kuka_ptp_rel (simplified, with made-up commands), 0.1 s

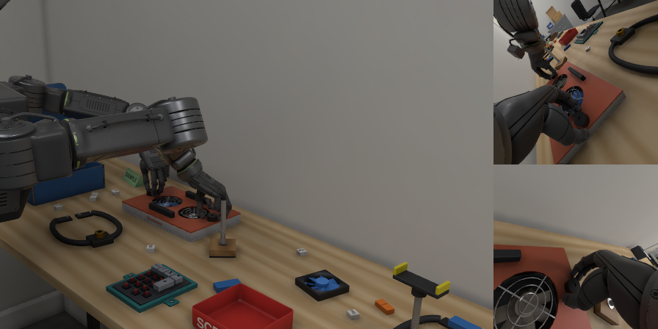R joints 94 5 -117 77 65 -80 120, 588 -26 41, 0 1 -100, 76 -65 0, 30, tips 12 18 105, 20 61 105, 5 61 105, -8 34 55, -18 33 50. L joints 81 47 -95 75 123 -62 -74, 550 208 43, 0 0 -100, -1 100 0, 30, tips 13 -18 105, 20 -61 106, 5 -61 105, -9 -34 55, -18 -33 50. Torso joints 670. Base. Camera -202 -1167 629, 59 75 -31, 79 -61 3

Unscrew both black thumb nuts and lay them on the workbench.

R: PTP_REL {A1 0.21, A2 -0.14, A3 -0.34, A4 -0.03, A5 0.31, A6 0.23, A7 0.09}
L: GRIP(30.1)
